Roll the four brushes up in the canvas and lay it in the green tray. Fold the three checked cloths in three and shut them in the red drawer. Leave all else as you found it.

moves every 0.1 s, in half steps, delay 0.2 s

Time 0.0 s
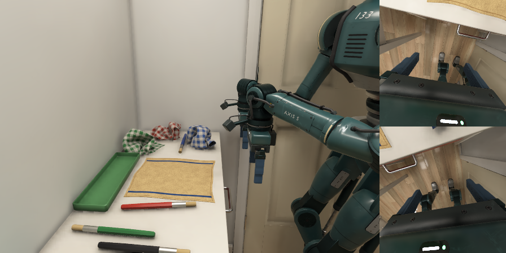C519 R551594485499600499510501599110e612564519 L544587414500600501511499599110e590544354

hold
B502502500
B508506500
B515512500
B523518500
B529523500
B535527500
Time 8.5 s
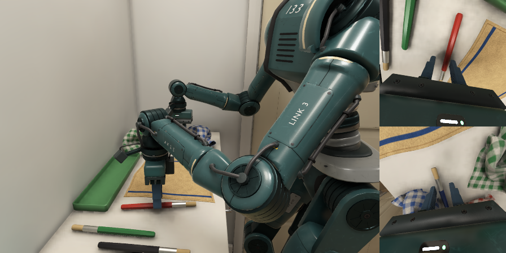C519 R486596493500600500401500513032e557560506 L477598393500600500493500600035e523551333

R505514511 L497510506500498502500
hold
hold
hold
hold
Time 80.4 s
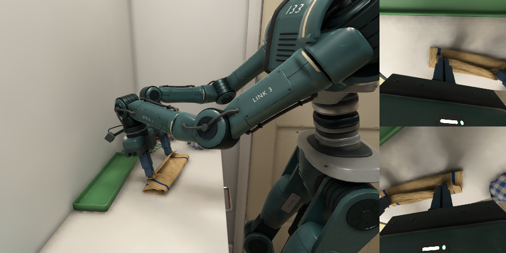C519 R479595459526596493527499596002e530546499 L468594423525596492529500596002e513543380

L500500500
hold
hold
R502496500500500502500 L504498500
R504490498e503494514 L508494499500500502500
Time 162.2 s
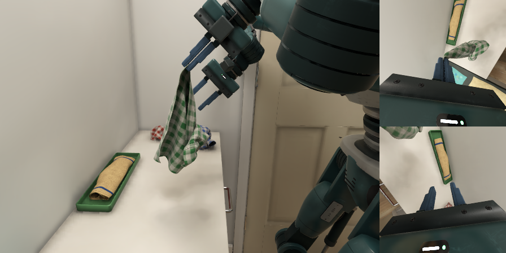C519 R502543435429571499430429508036e547477505 L496511388431571516570570492002e531496307

hold
hold
hold
hold
hold
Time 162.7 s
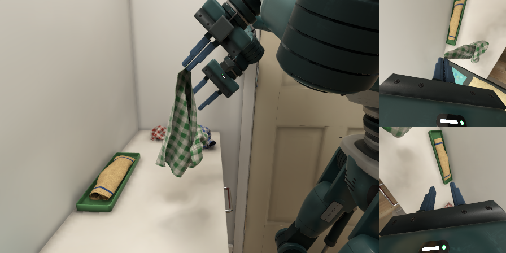C519 R502543435429571499430429508036e547477505 L496511388431571516570570492002e531496307

hold
hold
hold
hold
hold
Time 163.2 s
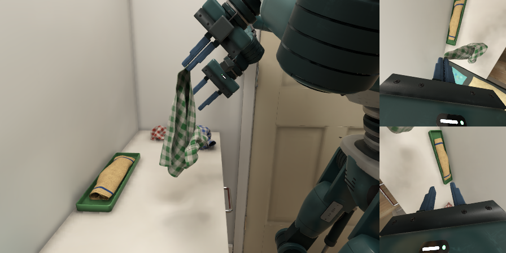C519 R502543435429571499430429508036e547477505 L496511388431571516570570492002e531496307

hold
hold
hold
hold
hold
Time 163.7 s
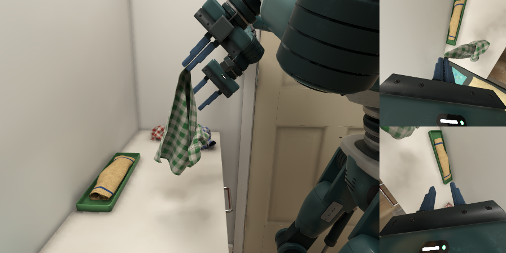C519 R502543435429571499430429508036e547477505 L496511388431571516570570492002e531496307

hold
hold
hold
hold
hold
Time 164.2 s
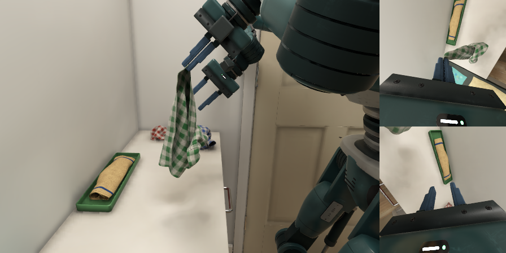C519 R502543435429571499430429508036e547477505 L496511388431571516570570492002e531496307

hold
hold
hold
hold
hold
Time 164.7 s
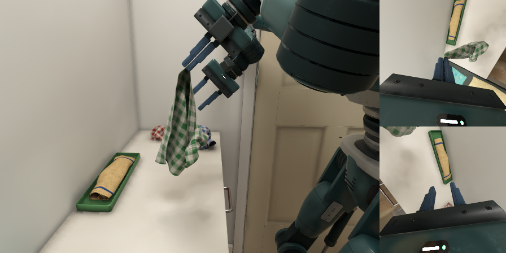C519 R502543435429571499430429508036e547477505 L496511388431571516570570492002e531496307

hold
hold
hold
hold
hold
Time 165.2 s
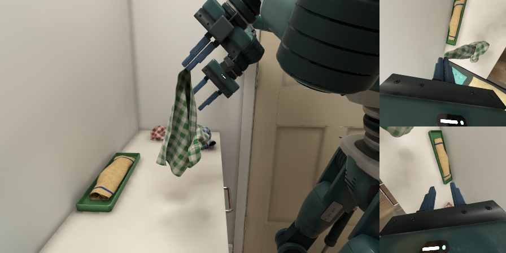C519 R502543435429571499430429508036e547477505 L496511388431571516570570492002e531496307

hold
hold
hold
hold
hold
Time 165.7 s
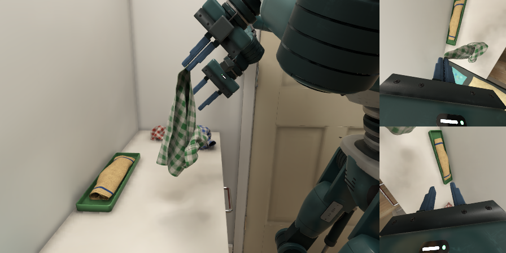C519 R502543435429571499430429508036e547477505 L496511388431571516570570492002e531496307

hold
hold
hold
hold
hold
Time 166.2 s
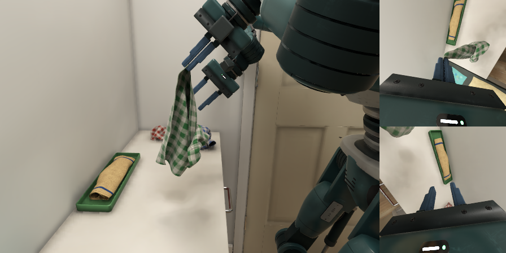C519 R502543435429571499430429508036e547477505 L496511388431571516570570492002e531496307

hold
hold
hold
hold
hold
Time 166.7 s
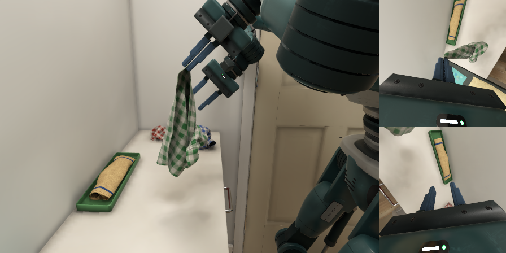C519 R502543435429571499430429508036e547477505 L496511388431571516570570492002e531496307

hold
hold
hold
hold
hold
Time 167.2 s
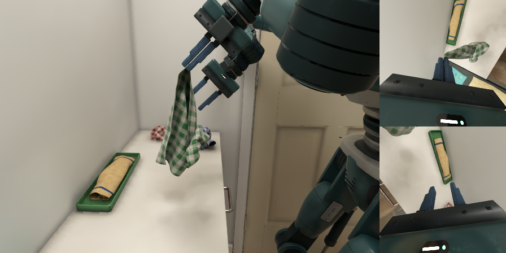C519 R502543435429571499430429508036e547477505 L496511388431571516570570492002e531496307

hold
hold
hold
hold
hold
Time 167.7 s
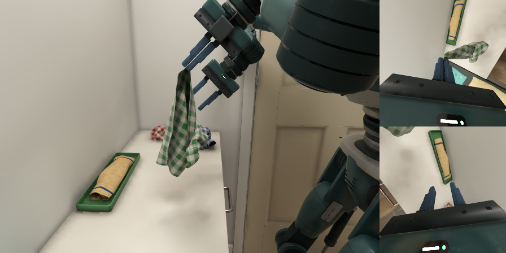C519 R502543435429571499430429508036e547477505 L496511388431571516570570492002e531496307

hold
hold
hold
hold
hold
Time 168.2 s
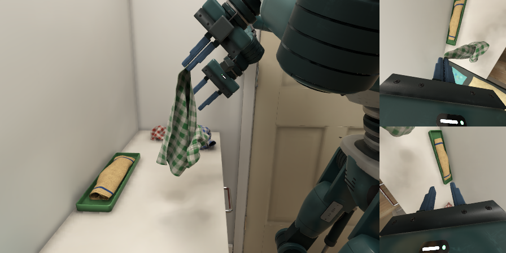C519 R502543435429571499430429508036e547477505 L496511388431571516570570492002e531496307

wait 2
Re501514508
Re501548514
Re502572518
Re504580516
R500502500e509580515
R502502500500500500500e509578509
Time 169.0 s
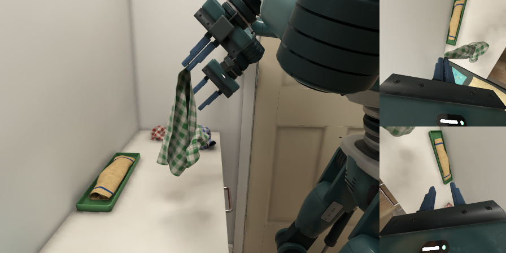C519 R502543435429571499430429508036e548486508 L496511388431571516570570492002e531497307

Re510576503
Re512574501
Re513574493
R500502498500500500500e515574491
Re515574485
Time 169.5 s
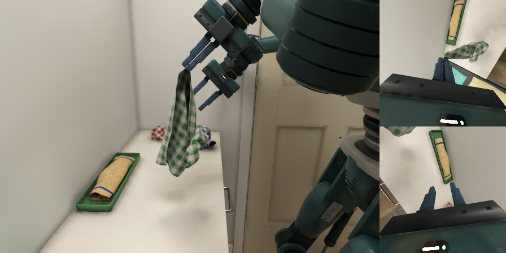C519 R502543435429571499430429508036e550508510 L496511388431571516571570492002e531497307

Re518574480
R500500500500500500500e520572476
R502500500e523570472
Re523568466
Re524566460
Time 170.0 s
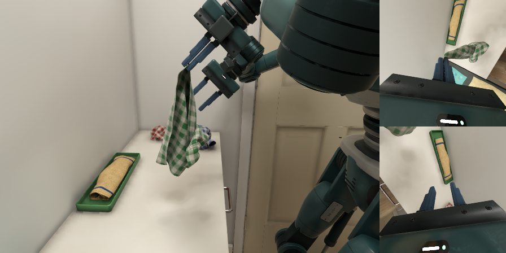C519 R502543435429571499430429508036e555528505 L496511388431571516570570492002e531496307

R500502498e524566454
R500502498500500500500e527562450
Re529558445
Re530554441
Re530550437
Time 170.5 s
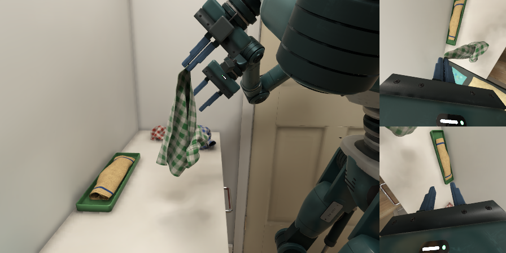C519 R502543435429570499430429508036e562546494 L496511388431571516571570492002e531497307

R502502500e533546433
R502500498500500500500e533540429
Re531534425
R500502498502500500514e531528429
R506506499504500502500e526518460 L500500504
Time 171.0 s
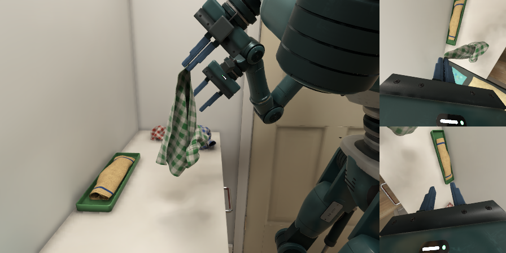C519 R502543435429570499430429508036e571560476 L496511388431571516570570492002e531497307

R512508497507498507500e523512494 L499500508
R521510494511496511500e527510515 L501500512
R527512491515496513500 L501498514
R529516491517496514500 L500498516
R531518489519494516500 L502500516
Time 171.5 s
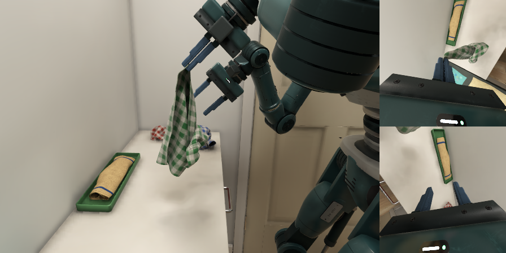C519 R505545434426567501433426503050e579565468 L496511389431571516571570492002e530497309

R531518489519494516500 L502500518
R531516489519494516500 L502500518
R531516487519494516500 L502500516
R530516485519494516500 L502500516
R522516478517494516500 L502500518
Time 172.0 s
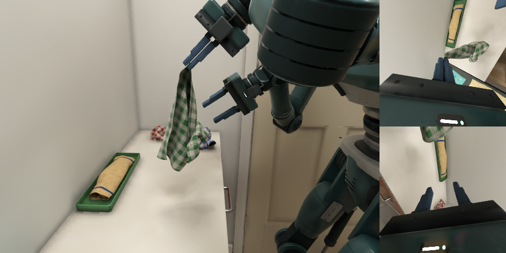C519 R513549431417555508445418486050e588567476 L497511394431571516570570492002e527496314

R515516471515494513500 L502500520
R507514465515496513500 L502500520
R502512460515496513500 L502500520
R500512458515496511500 L500500520
R498512458515496511500 L502500520
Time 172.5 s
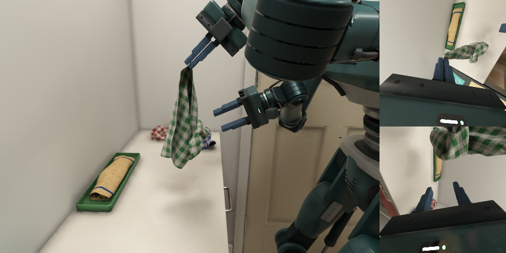C519 R519554425409541511458414471050e593568478 L498511399431571516571570492002e525496319

R498512458515494513500 L502500520
R498512458515494513500 L502498520
R500514458515494511500 L502498520
R500512456513496511500 L502500520
R498510460513496511500 L502500518e496486518
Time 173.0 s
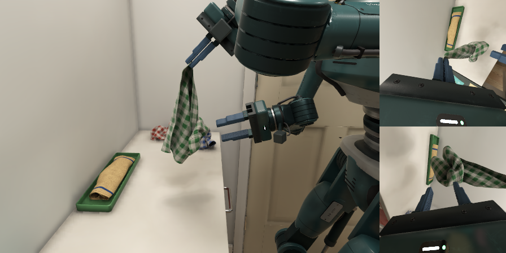C519 R518557413405527512470415457050e591569473 L498511405431571516570570492002e523495325

R497510464513496511500 L502500516e497482512
R501508472509496509500 L503500514e499480510
R502506480506496505500e495500489 L501500510e500482504
R499504490
hold
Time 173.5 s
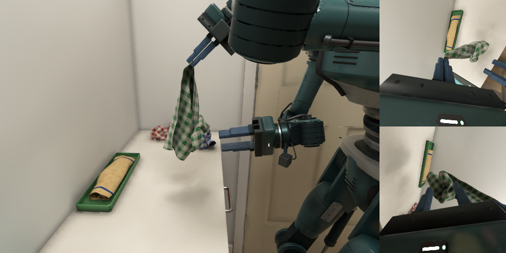C519 R518560402402516511481418446050e589569467 L499511410431571516570570492002e522491329

R500500500500500500500 L500502500
hold
hold
hold
hold
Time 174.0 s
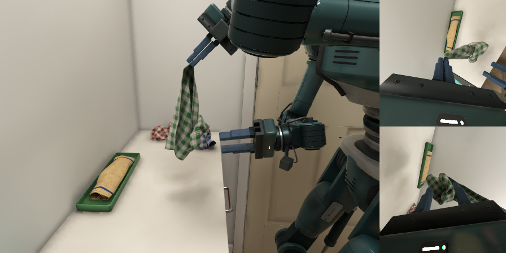C519 R518560401402515511481419445050e589569466 L499511410431571516570570492002e522490329

hold
hold
hold
hold
hold
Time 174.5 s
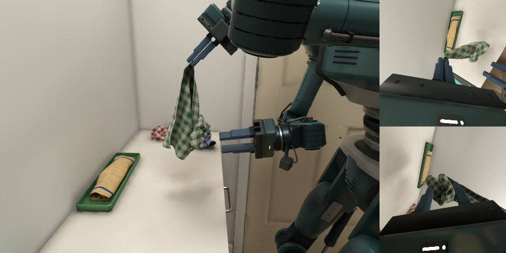C519 R518560401402515511481419445050e589569466 L499511410431571516570570492002e522490329

hold
hold
hold
hold
hold
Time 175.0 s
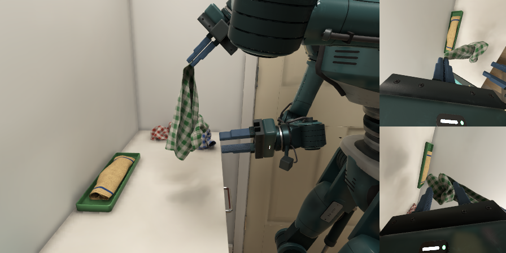C519 R518560401402515511481419445050e589569466 L499511410431571516570570492002e522490329

hold
hold
hold
hold
hold
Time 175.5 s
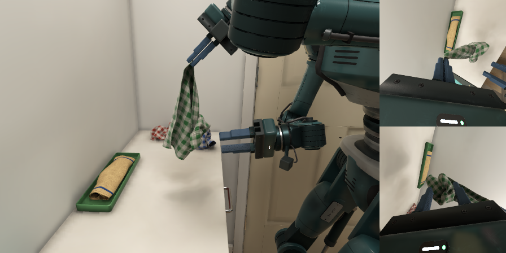C519 R518560401402515511481419445050e589569466 L499511410431571516570570492002e522490329

hold
hold
hold
hold
hold
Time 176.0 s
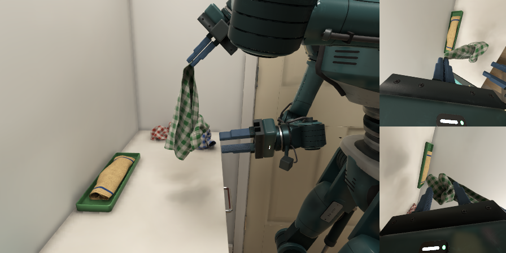C519 R518560401402515511481419445050e589569466 L499511410431571516570570492002e522490329

hold
hold
R494502499
R488502499
R480504500
R474506502
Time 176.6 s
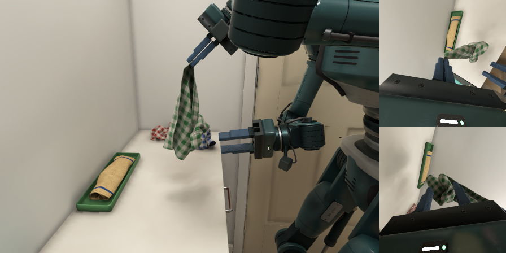C519 R517561401402515511481419445050e589569466 L499511410431571516570570492002e522490329

R470506501
R468506501
R466506501
R466508503
R466506503
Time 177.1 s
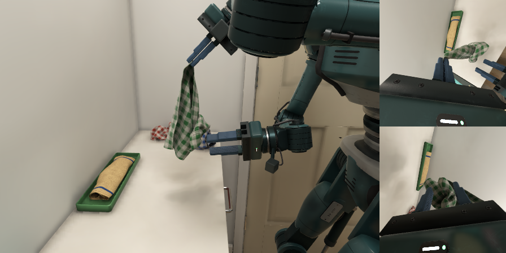C519 R509562401402515511481419445050e585568466 L499511410431571516570570492002e522490329

R467506505
R467504505
R472504503
R478504502
R486502501
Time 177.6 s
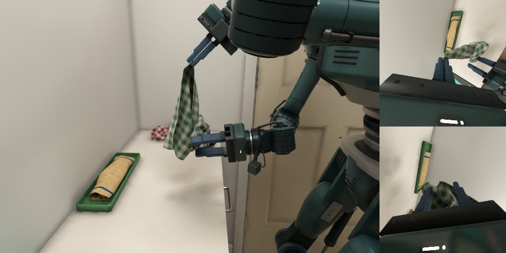C519 R500564402402515511482419445050e581566465 L499511410431571516570570492002e522490329

hold
R498500500
hold
hold
hold
R502500500500500500492
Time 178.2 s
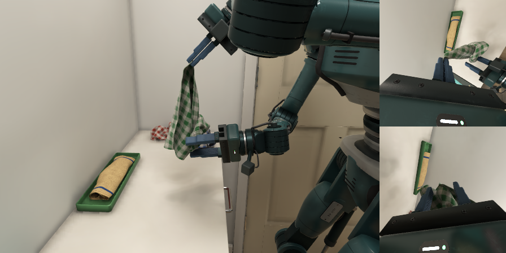C519 R497564402402515511482419445050e579566465 L499511410431571516570570492002e522490329

hold
R500500500500500500492
R500500500500500500492
R500500500500500500492
R500500500500500500492
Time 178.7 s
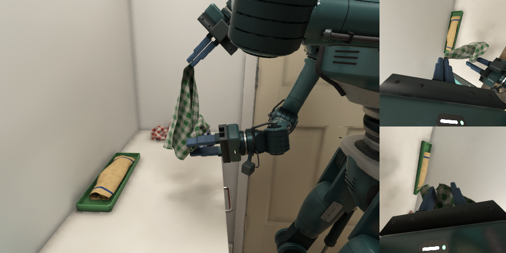C519 R497564402402515511482419445038e580566465 L499511410431571516570570492002e522490329

R500500500500500500492
R500500500500500500492
R500500500500500500492
R500500500500500500492
R500500500500500500494
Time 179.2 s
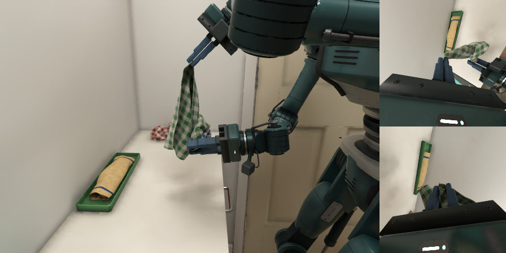C519 R497564402402515511482419445018e580566465 L499511410431571516570570492002e522490329

R500500500500500500496
R500500500500500500497
hold
hold
R500500500500500500497
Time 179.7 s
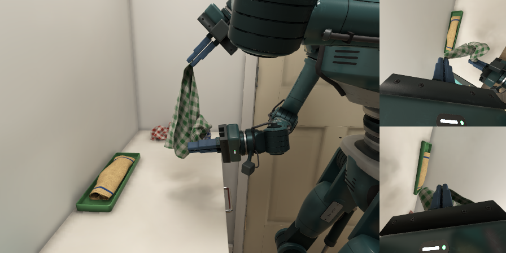C519 R497564402402515511482419445003e580566465 L499511410431571516570570492002e522490329

hold
hold
hold
hold
hold
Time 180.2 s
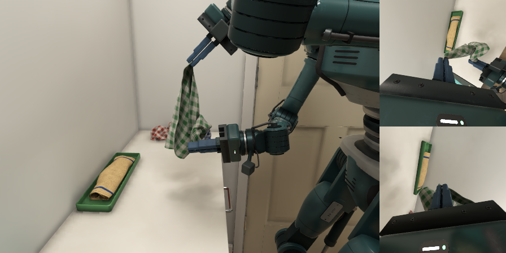C519 R497564402402515511482419445003e580566465 L499511410431571516570570492002e522490329

hold
hold
hold
hold
hold
hold
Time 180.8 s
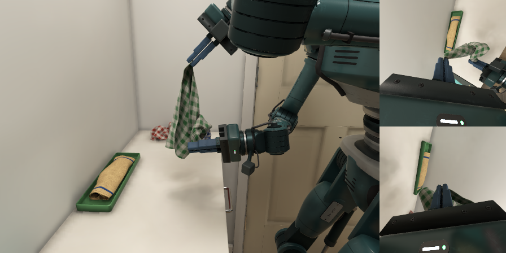C519 R497564402402515511482419445003e580566465 L499511410431571516570570492002e522490329

hold
hold
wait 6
R502500500494502499500
R504498500488502501500 L498500498
R506496499482502502500 L496500496
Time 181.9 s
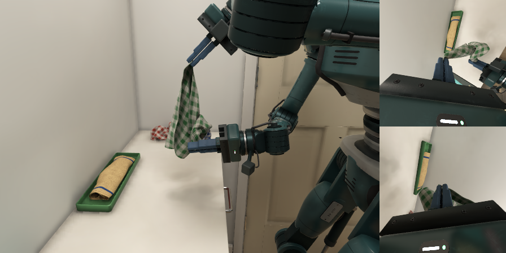C519 R497564402402515511481418445003e580566465 L499511410431571516570570492002e522490329

R508496499476504502500e506502497 L497500494
R510496497472506501500 L497498492
R510496497470506501500 L497498492
R510496499470506501500 L497500492
R508496499470506501500 L497500494
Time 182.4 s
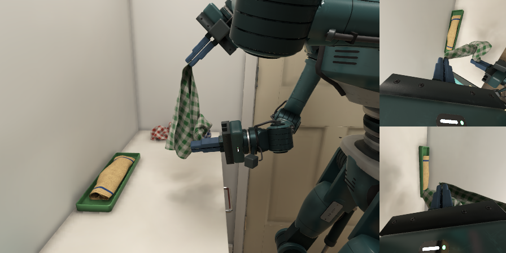C519 R499563402402516511481410462003e582566464 L498511409431571516570570492002e522490328

R508496497470506501500 L497500494
R510494497470506501500 L497500492
R510494497470506503500 L497500492
R510496499470506503500 L497500494
R510496499470506501500e502500502 L497500494
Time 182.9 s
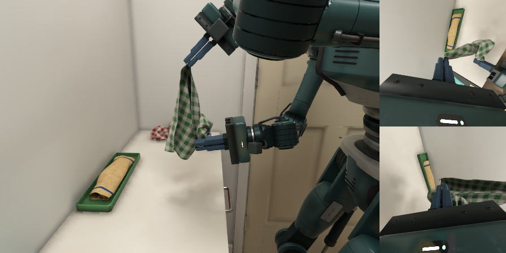C519 R502562401403519512480402494003e586568461 L497511407431571516570570492002e523491326

R510496499470504501500e496498504 L497500492
R508496499472506501500e498500504 L497500492
R510496497472506501500e500500498 L497500494
R510494497470506501500e498500500 L497500494
R510494499470506501500e502500502 L497500492
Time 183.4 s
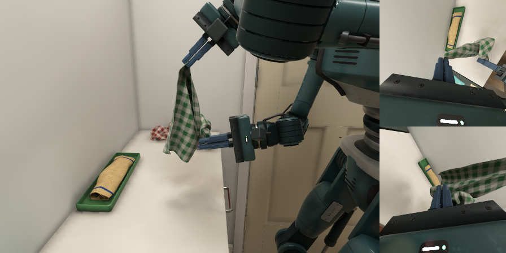C519 R505561401403521512482404523003e588568461 L496511405431571516570570492002e524491323

R508492503470506501500e500500504 L497502492
R508492505470506501500e504502502 L499502492
R507488509470508501500e508502501 L499504492
R509486511470508501500e504500504 L499506492
R509484511470508501500e504502504 L499506490
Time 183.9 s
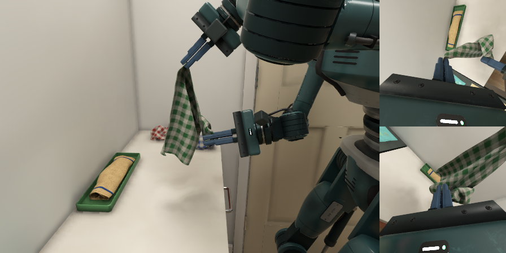C519 R507558402403523511485415551003e588569461 L495511402431571516570570492002e524492321

R507484513472508501500e508504501 L499506490
R507484513472508501500e504500502 L499506492
R507486511470508503500e502500504 L501506492
R507486511470508503500e506502501 L499506492
R509484513470508501500e504500502 L499506490
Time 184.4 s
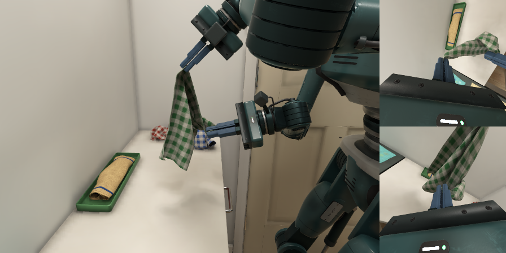C519 R510554405404525511491433574003e589569462 L495513400431571516570570492002e525493318

R509484513470508501500e504500502 L501506490
R507486513472508501500e506502499 L501506492
R507486513472508501500e502500500 L499508492
R507484511470508501500e500500502 L499508492
R507484513470508501500e498498504 L499506490
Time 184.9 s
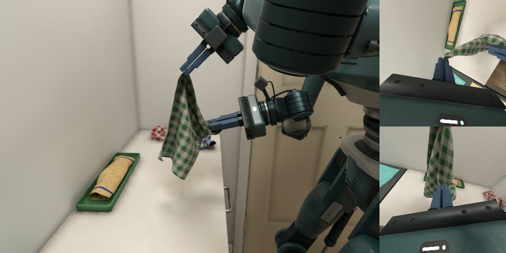C519 R512550408404527511498456590003e591569463 L495515398431571516570571492002e527494316

R509486513472508501500e502500502 L499506490
R507484513472508501500e506502499 L499508490
R504482516470510501500e502500502 L501508490
R502480522470510499500e498498502 L501512490498500496500
R497480528472510495500 L503516488499500492500
